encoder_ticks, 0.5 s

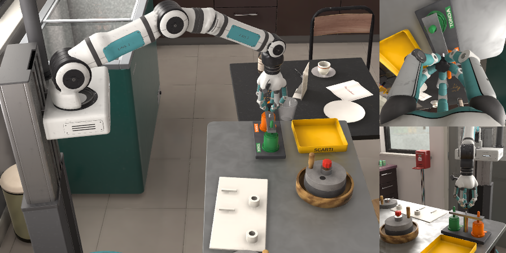R joints -12 65 54 0 60 -87, 754 154 167, 0 0 -100, -16 99 0, 23, tips 0 -20 145, 19 -6 146, 11 15 146, -11 15 146, -19 -6 146. Torso joints 870. Base. Camera 282 -1619 1340, 8 82 -57, 99 -12 -4
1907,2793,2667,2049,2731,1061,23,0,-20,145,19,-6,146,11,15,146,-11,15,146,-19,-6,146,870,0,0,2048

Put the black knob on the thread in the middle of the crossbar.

1906,2796,2667,2048,2724,1060,8,0,-5,137,-2,-3,134,-2,0,135,2,-1,134,2,-3,134,870,0,0,2048
